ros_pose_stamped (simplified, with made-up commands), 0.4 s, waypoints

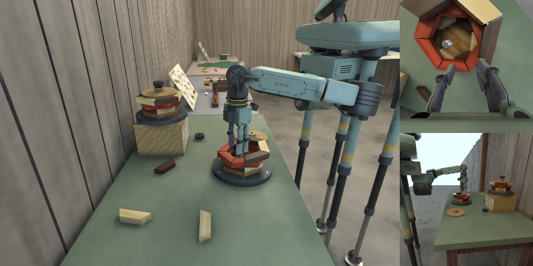R 649 172 133, 0 0 -100, -25 97 0, 47. Base. Camera 964 868 531, -23 -88 -42, -96 27 -4
pose: {position: {x: 0.6488, y: 0.1716, z: 0.1333}, orientation: {x: 0.128, y: -0.992, z: 0.001, w: 0.001}}
gripper: {position: 0.0472}
base: {forward: 0.0000, left: 0.0000, turn_left: 0.000}

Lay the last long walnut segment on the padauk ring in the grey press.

pose: {position: {x: 0.7764, y: 0.0965, z: 0.1015}, orientation: {x: 0.216, y: -0.976, z: 0.003, w: 0.000}}
